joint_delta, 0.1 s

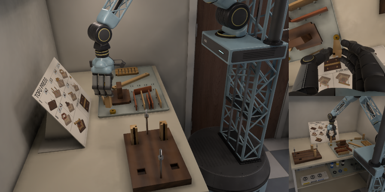R joints -5 46 14 93 -15 43 -42, 761 186 134, 1 0 -100, 38 93 1, 22, tips 0 -23 176, 30 20 178, 0 22 179, -30 20 178. Torso joints 580. Camera 752 1290 687, -13 -87 -48, -98 18 -4

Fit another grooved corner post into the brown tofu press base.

R441504479476526519608485t500503499i500500500m500496499r500500500
